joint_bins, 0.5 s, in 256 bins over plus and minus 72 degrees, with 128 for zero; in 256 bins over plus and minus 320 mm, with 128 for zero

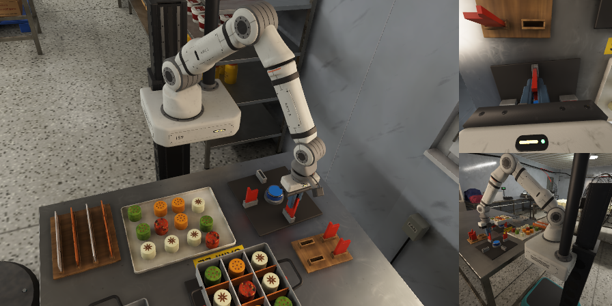R joints -24 42 101 -1 37 21, 560 226 83, 1 -1 -100, 7 -100 1, 8. Torso joints 539. Base. Camera 1141 -291 933, -67 32 -67, 36 93 8

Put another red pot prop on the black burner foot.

128 132 128 128 124 128 0 128 128 128 128
